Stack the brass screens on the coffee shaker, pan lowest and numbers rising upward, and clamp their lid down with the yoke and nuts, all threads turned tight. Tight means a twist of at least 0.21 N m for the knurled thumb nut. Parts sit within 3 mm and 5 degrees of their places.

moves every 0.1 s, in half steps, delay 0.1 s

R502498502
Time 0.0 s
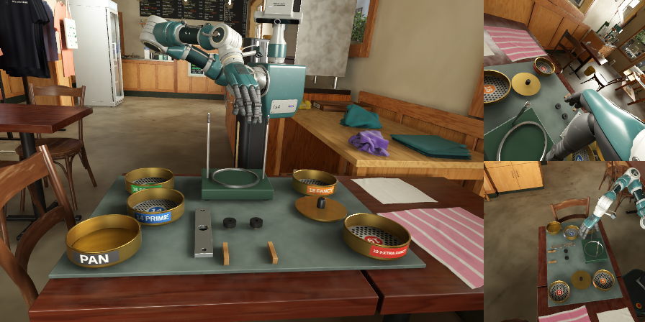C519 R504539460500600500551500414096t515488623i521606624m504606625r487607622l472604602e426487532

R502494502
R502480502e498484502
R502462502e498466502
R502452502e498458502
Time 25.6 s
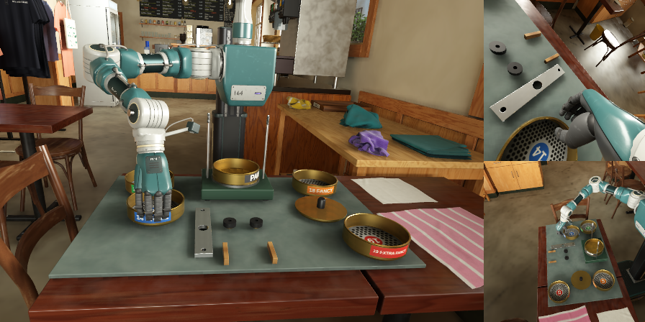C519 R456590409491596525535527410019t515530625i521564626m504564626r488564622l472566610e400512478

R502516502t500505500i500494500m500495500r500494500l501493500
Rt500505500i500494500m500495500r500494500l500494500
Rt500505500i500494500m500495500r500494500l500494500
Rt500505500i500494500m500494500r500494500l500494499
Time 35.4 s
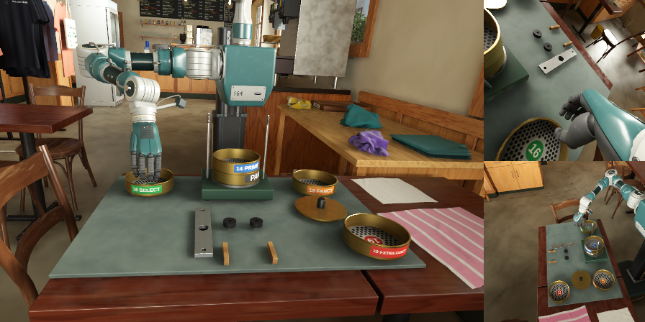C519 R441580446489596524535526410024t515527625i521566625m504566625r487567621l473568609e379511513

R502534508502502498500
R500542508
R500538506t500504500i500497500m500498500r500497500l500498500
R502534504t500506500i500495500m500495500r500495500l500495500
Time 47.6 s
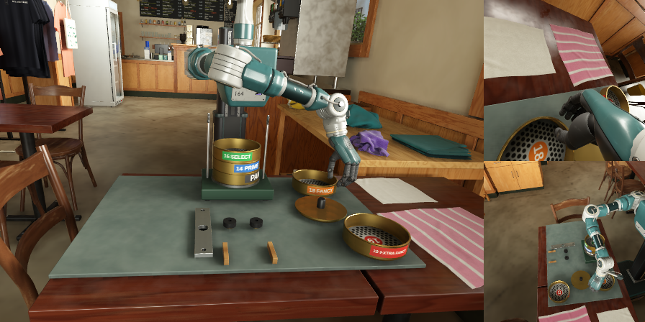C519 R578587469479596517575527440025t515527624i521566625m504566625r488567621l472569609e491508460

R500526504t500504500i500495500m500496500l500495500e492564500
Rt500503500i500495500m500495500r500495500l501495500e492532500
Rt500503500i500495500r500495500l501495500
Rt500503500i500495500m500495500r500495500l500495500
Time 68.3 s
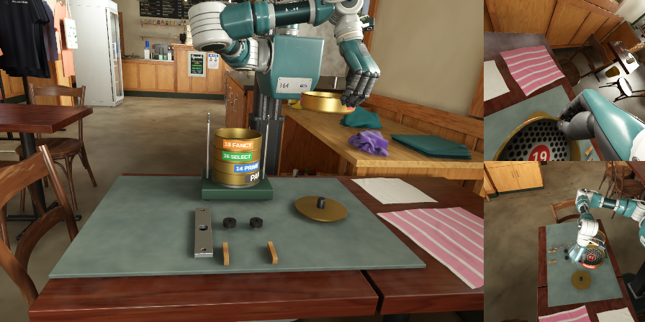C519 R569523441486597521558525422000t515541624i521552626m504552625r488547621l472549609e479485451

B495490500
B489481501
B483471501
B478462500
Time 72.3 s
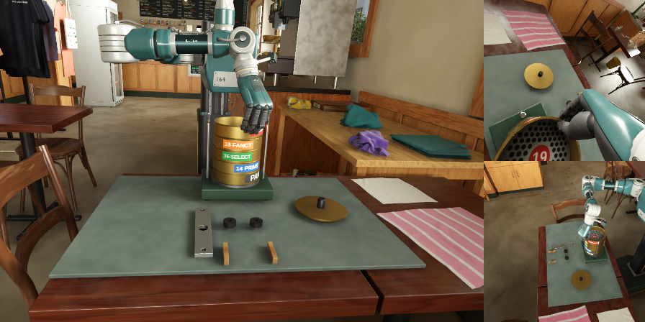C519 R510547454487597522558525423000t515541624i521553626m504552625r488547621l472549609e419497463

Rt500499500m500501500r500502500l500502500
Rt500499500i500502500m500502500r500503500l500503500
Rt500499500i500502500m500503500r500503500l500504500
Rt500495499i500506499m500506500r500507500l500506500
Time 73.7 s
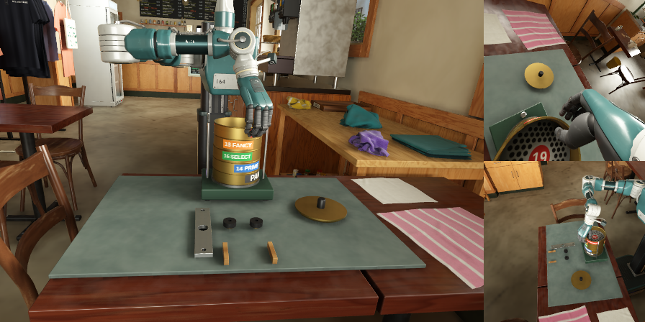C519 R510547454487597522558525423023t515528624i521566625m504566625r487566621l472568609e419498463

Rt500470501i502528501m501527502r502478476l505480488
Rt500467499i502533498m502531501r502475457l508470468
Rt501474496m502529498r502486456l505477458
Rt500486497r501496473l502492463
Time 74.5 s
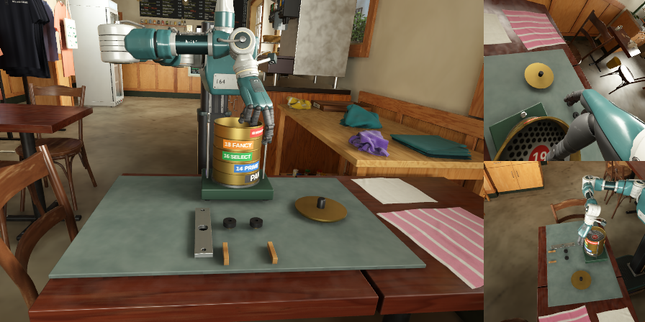C519 R510547454487597522558525423096t515488623i523605624m506606625r490539570l479538562e419498463

Rr500500498e496468502
Rr500501499e498440504
R500498502r500501499e498426508
R500498502r500501499e504430510
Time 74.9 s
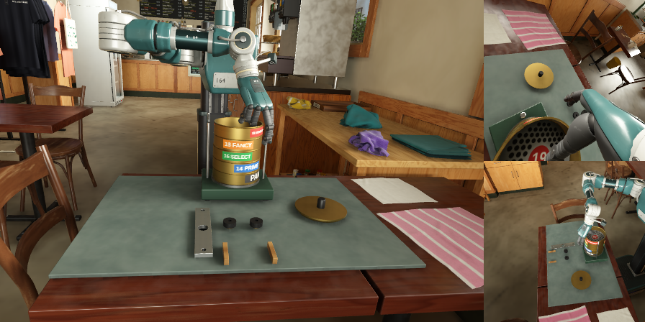C519 R510547454487597522559525423096t515487623i523606624m506606625r490540567l479539560e419487464

Re508430512
R500498500e512430514
Re516432516
R500498502e519430521
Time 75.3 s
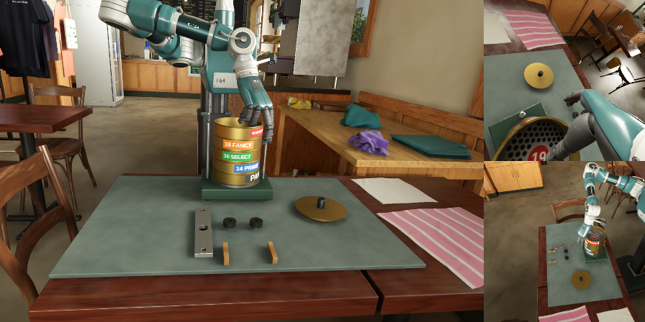C519 R510547454487597522559525423096t515487623i523606624m506606625r490540566l479539560e421475466

R500498502498502500500e525428525
Re525438523
R502498502
hold
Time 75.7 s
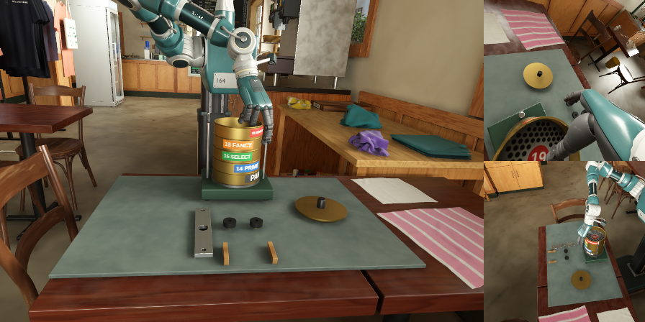C519 R510547454487597521558525423096t515487623i523606624m506606625r490540566l479539560e426461471

Re500498502
R500498502
R502498504500500500500
R502490502
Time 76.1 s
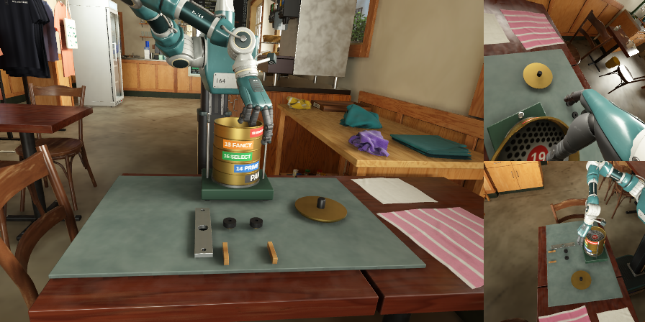C519 R510547454487597522558525423096t515487623i523606624m506606625r490540566l479539560e426459472

R500470502
R502450502t500504501i500492501m500495500
R508438502500496500500t500510501i500486501m500490500
R520446501498490500500t500511501i500485501m500488500e502484508
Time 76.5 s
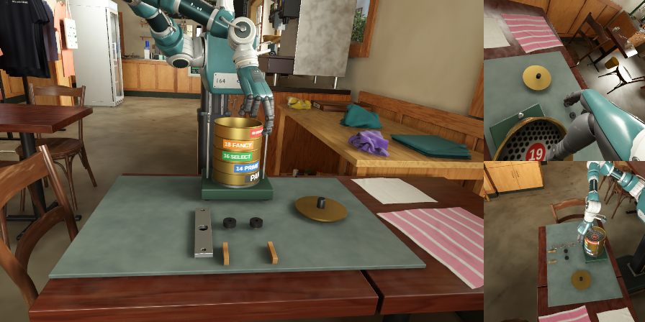C519 R510540454487597522558525423096t515490624i523601625m506604625r490540566l479539560e425457473

R538470495496478498500t500513500i500488500m500488500e518498496
R556496489494468496500t500512500i500488500m500488500e530514485
R562512486494464494500t500513500i500488500m500488500
R564520488494464494500t500514500i500488500m500488500
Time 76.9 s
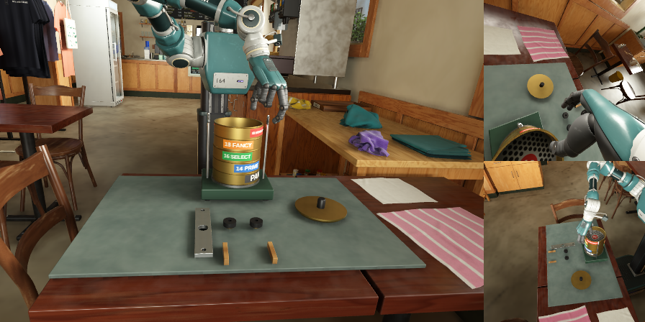C519 R521535451486598515574520436062t515507624i523582625m506586625r490540566l479539560e430458471

R564532488494464492500t500512500i500495500m500488500
R564544488492462492500t500503500i500496500m500495500
R564560488494462492500t500502500m500495500e545558473
R564572488494462492500i500499500m500499500
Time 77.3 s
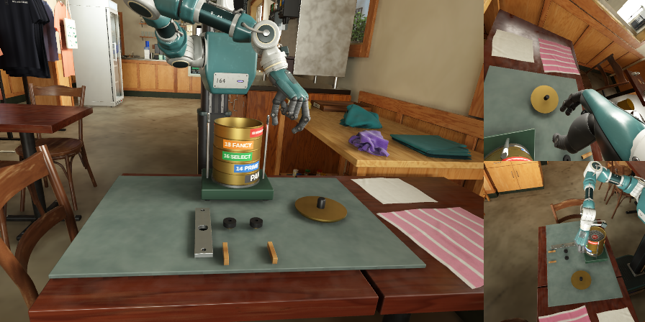C519 R535545448488599507590514459045t515516624i523575625m506577625r490540566l479539560e440469465

R564578488496464490500t501513498i500494499m500493498r500500498l500500498
R562582488496464490500t500503500i501500500m500499500r500500499l500501500
R562582486496462490500t501511498i500494499m500494499r500500499l500500499
R562582488496462490500t500496501i500503500m500502501r500500501l500500501e552602493
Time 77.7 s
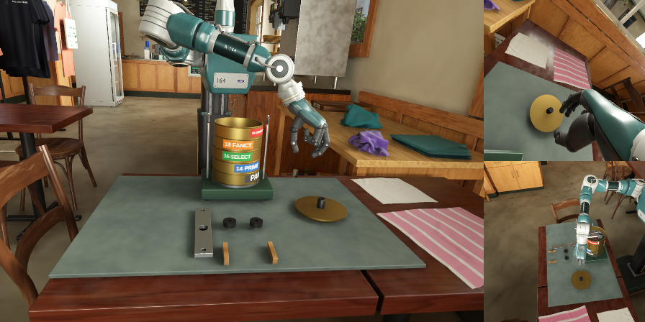C519 R547560445493600503598508481035t515523624i524572625m506572625r490540565l479539559e448483462

R560578488498464490500t500496501
R554568489498468492500
R540552493498476494500
R526532497498486494500m500501500
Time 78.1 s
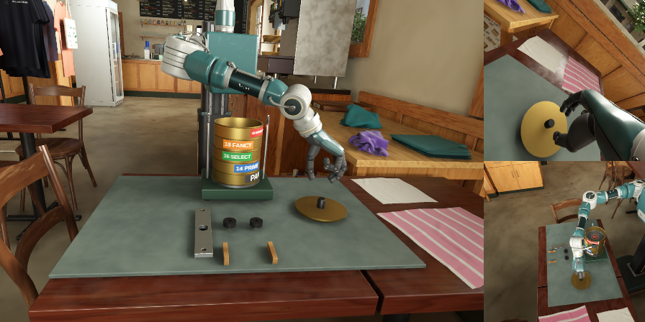C519 R559576441498600501600502506039t515520625i523574625m506574625r490540566l478539560e459504462

R512514500
hold
hold
R494516506500498502500
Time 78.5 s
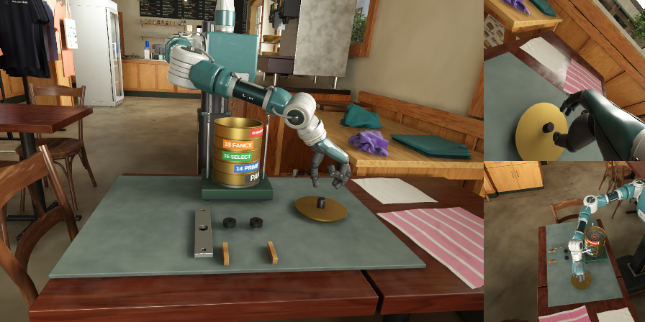C519 R561579441500600500599500510040t515519625i523574625m506574625r490540566l478539560e463510463

R492534510
R492542508e500518504
R496538506498500500500t500504500i500499501m500498500
R498534504t500506500i500496501m500495500
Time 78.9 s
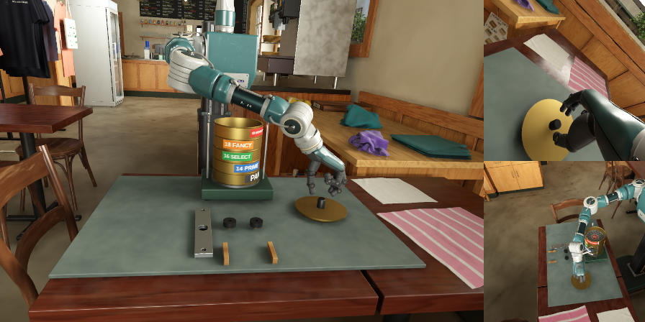C519 R560586442500600500599500511040t515520625i524575625m506574625r490540566l478539560e463513464

R500530504i500496500
R500516502t500505500i500494500m500495500
Rt500505500i500494500m500495500
R500500502i500495500m500495500
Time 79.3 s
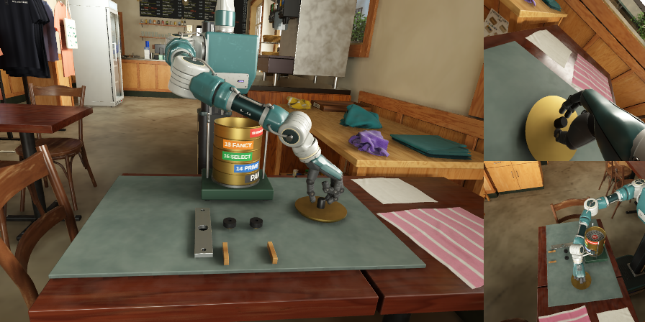C519 R560591442500600500599500511028t515526625i524569626m506569625r490540566l478539560e463516464

Rt500505500i500494500m500495500
Rt500505500i500494500m500495500
Ri500494500m500501500
Ri500494500m500501500
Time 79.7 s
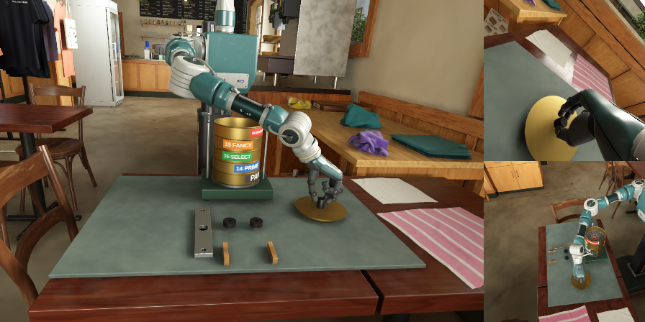C519 R560591442500600500599500511017t515531625i524562626m506564626r490540566l478539560e463516464

Ri500498499m500498499
Rt500509497i499496498m500494498r500500499l500500499
Rt501514495i499494497m500492497r500500497l501500497
Rm500493498
Rt501512496r500500497
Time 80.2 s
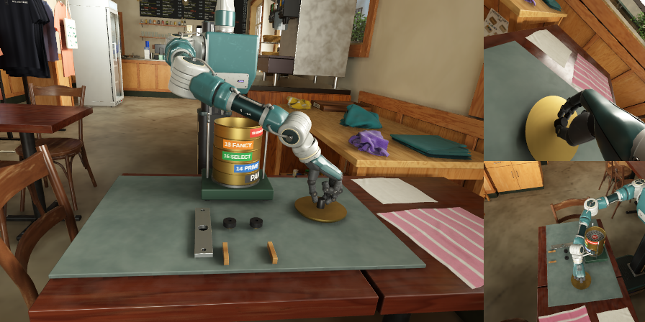C519 R560591442500600500599500511014t515533624i524560625m506564625r490540564l479539558e463516464

Rr500500497l501501497
hold
Rt501513496r500500497
R502486504m499493497r500500497l500500498
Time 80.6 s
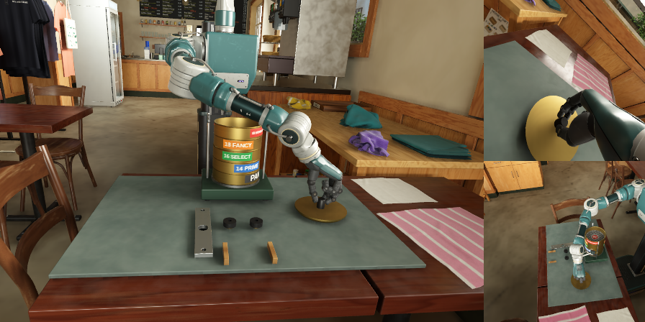C519 R560591442500600500599500511014t515533624i524559625m506564625r491540561l479540555e463516464

R502468504m499492497l500500498
R500452502t501514496i499494499r499501497l500500498
R496442504i498494498l500501498
R490434508t502516495i498493498m500490496e482454490
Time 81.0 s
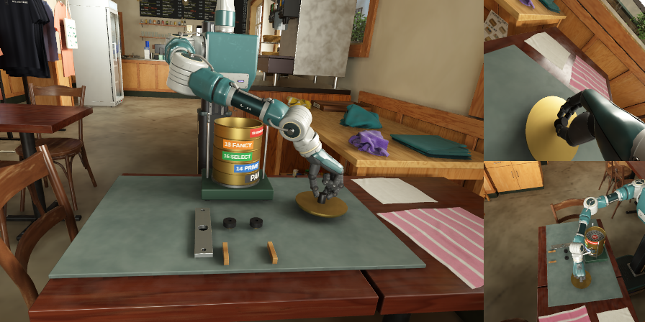C519 R560585442500600500599500511013t515534624i524559625m506564625r491540558l479540553e462513463

R480422511r500501499l500501499
R472408515r500501499
R466400517
R465396519e452436497
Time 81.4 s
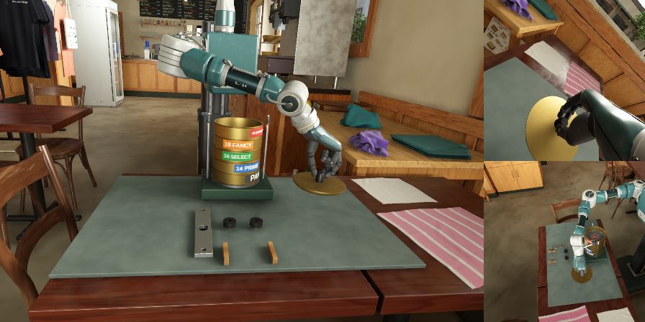C519 R555566444500600499599500511013t516534624i523559625m505564625r490542557l478541551e452498460

R465396519t501516494r500502499e460438499
R465396519e458442503
R465396519e458442507
R459400523e456448509
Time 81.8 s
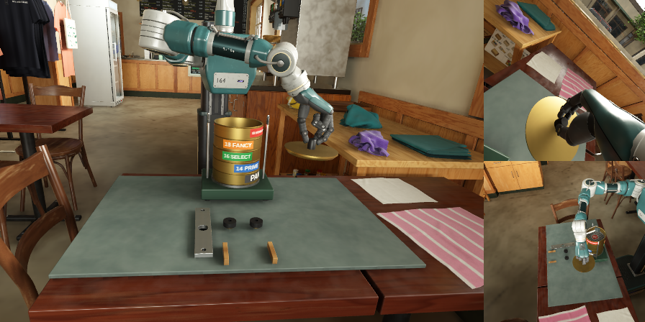C519 R548547447500600499599500511013t516534624i523559625m505564625r490543556l478541551e445488461

R451404527e450456511
R439418532e436462514
R423436538e424468518
R413454542e411480522
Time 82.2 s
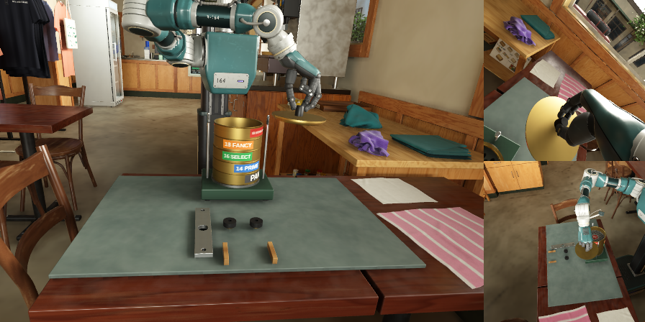C519 R537527453500600499599500511013t516534624i523559625m505564625r490543556l478541551e433477463

R407474546502500500500t500515495e405492526
R403490548e403502532
R403500548502500502500
R411518544
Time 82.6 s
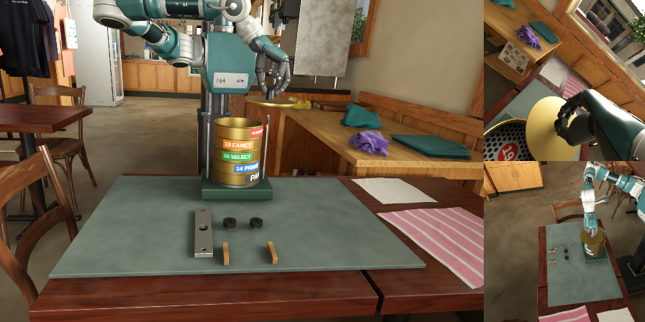C519 R517520462500600499599500511013t516534624i523559625m505564625r490543556l478541551e412474469

R427542536
R451558525
R480554513
R496536506e492512502
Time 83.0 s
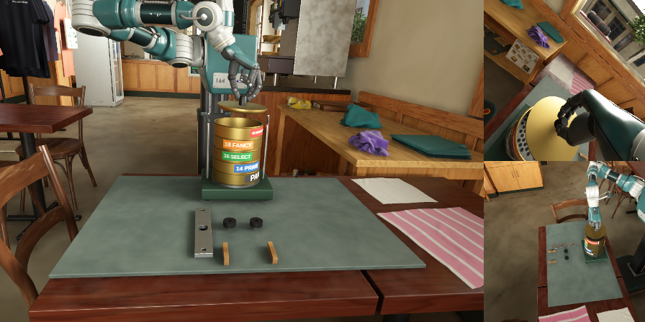C519 R500528469500600499599500511013t516534624i523559625m505564625r490543556l478541551e396480476

Re496500502
hold
hold
hold
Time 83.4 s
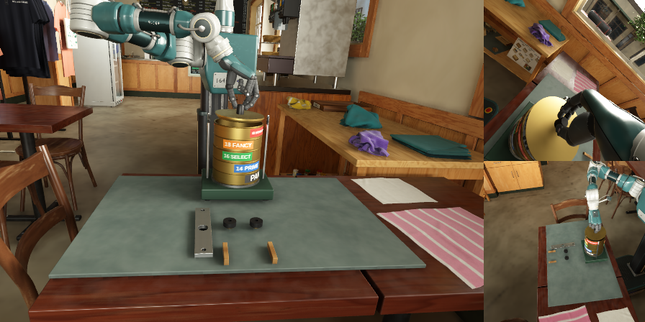C519 R500533469499600500599501511013t516534624i523559625m505564625r490543556l478541551e396481476

R498506504500500496500
R496514506500500492500
R496518506
R498518506500500496500
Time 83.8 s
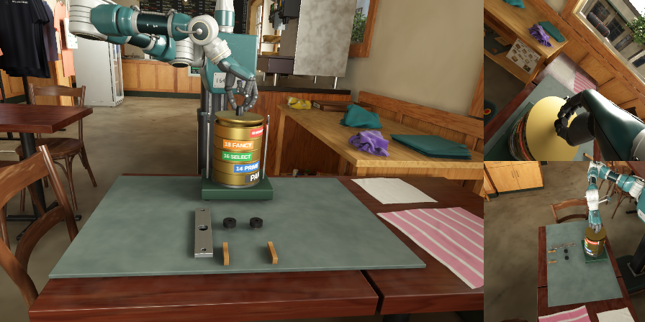C519 R499535470502600500599498511013t516534624i523559625m505564625r490543556l478541551e394483477

R502516504
R502512502t499511497i499495499m500492497
Rt500504499i500498500m500497499
Rt500499500i500501500m500501500
